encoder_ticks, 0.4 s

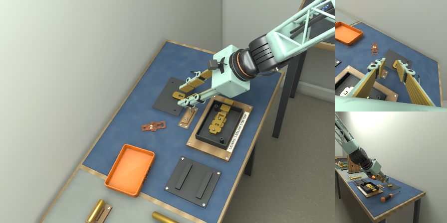R joints 21 53 93 106 24 37, 1054 -254 71, 70 15 -70, 34 -93 14, 45. Torso joints 146. Camera 683 346 990, 35 -46 -82, -88 -45 -13
2288,2652,3109,3253,2319,2468,45,146

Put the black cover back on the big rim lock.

2277,2680,3136,3632,2385,2270,45,146
